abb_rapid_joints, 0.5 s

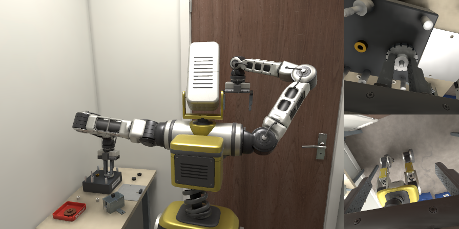R joints 148 32 -106 101 -40 98 -115, 322 -113 465, 0 0 -100, 0 -100 0, 110. L joints 47 105 -76 99 -84 69 -2, 232 558 96, -14 -1 -99, 5 -100 0, 23. Torso joints 443. Base. Camera -868 -159 707, 93 29 -23, 29 -96 -2
T_ROB_R: MoveAbsJ [148.3,32.4,-106.3,101.1,-39.6,98.3,-114.7], vmax, fine, tool0;
T_ROB_R: g_MoveTo 110.0;
T_ROB_L: MoveAbsJ [47.5,104.9,-76.2,99.4,-84.1,69.3,-2.4], vmax, fine, tool0;
T_ROB_L: g_MoveTo 22.8;
Set_torso [443.4];
Set_base [0.0,0.0,0.0];

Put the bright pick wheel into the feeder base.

T_ROB_L: MoveAbsJ [46.8,104.0,-77.1,98.8,-84.6,67.7,-2.2], vmax, fine, tool0;
T_ROB_L: g_MoveTo 0.3;
